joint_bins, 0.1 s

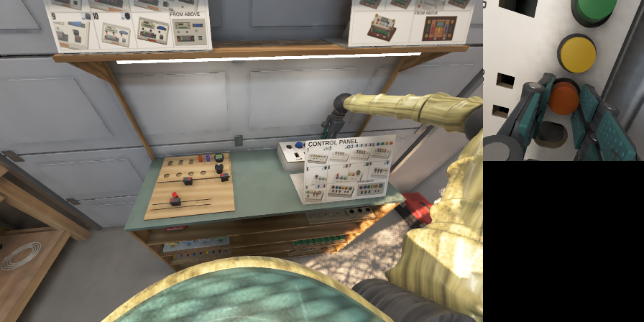R joints 119 59 40 75 -68 -70 -80, 798 -637 948, 1 0 -100, 100 -7 1, 33. Torso joints 667. Base. Head -10 44. Camera 131 -16 1519, 71 -12 -69, -17 -98 0

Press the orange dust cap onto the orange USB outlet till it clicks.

128 128 128 128 128 128 128 52 128 128 128 128 128 128
